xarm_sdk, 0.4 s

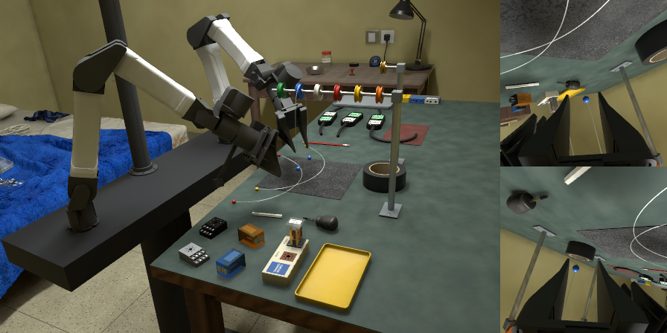R 393 48 108, 57 56 -60, -78 59 -20, 36. L 378 224 110, 64 -45 -62, 68 70 20, 36. Camera 919 -815 576, -52 75 -40, 84 54 -8
right.set_servo_cartesian([392.6, 47.5, 107.6, -162.0, 50.9, -113.1])
right.set_gripper_position(404)
left.set_servo_cartesian([378.1, 223.9, 110.3, 162.4, 49.5, 122.3])
left.set_gripper_position(413)

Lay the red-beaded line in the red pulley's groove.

right.set_servo_cartesian([348.5, 29.1, 90.5, -170.5, 42.2, -127.8])
left.set_servo_cartesian([326.9, 264.2, 94.1, 171.3, 40.2, 136.6])
